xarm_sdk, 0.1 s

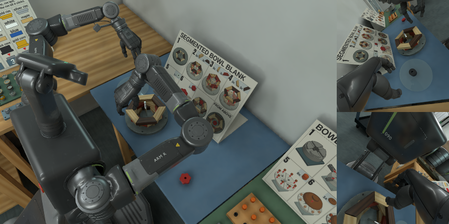R 301 72 132, 2 10 -99, -100 8 -2, 21, tips 15 22 125, 15 72 125, 7 44 74, -10 40 66, -22 39 59. L 467 322 141, 0 1 -100, -22 98 1, 58, tips 15 -10 125, 24 -85 126, 6 -82 125, -10 -40 66, -21 -39 59. Base. Camera 59 -531 931, 36 50 -79, 80 -59 -1
right.set_servo_cartesian([301.1, 72.1, 131.6, -179.1, 6.1, -94.4])
right.set_gripper_position(190)
right.move_thumb(15.2, 21.7, 124.8)
right.move_index(15.0, 72.4, 125.4)
right.move_middle(6.6, 43.9, 74.1)
right.move_ring(-9.6, 40.5, 66.1)
right.move_little(-21.5, 38.8, 59.1)
left.set_servo_cartesian([466.8, 321.5, 140.6, 179.7, -0.1, -167.6])
left.set_gripper_position(516)
left.move_thumb(15.0, -10.2, 124.7)
left.move_index(23.5, -84.5, 125.7)
left.move_middle(6.1, -82.3, 125.4)
left.move_ring(-9.8, -40.1, 65.8)
left.move_little(-21.4, -38.7, 59.3)
base.move(0.0, 0.0, 0.0)

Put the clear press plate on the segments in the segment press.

right.set_servo_cartesian([301.5, 46.7, 136.1, -179.2, 5.6, -102.2])
right.set_gripper_position(189)
right.move_thumb(15.4, 21.7, 124.9)
right.move_index(14.9, 72.5, 125.4)
right.move_middle(6.5, 44.0, 73.8)
right.move_ring(-9.6, 40.5, 66.3)
right.move_little(-21.4, 38.8, 59.1)
left.set_servo_cartesian([456.1, 308.9, 129.2, 179.5, 0.1, -160.0])
left.set_gripper_position(473)
left.move_thumb(15.0, -12.7, 124.7)
left.move_index(23.5, -80.7, 125.7)
left.move_middle(6.1, -78.8, 125.4)
left.move_ring(-9.8, -40.1, 65.5)
left.move_little(-21.0, -38.9, 58.6)
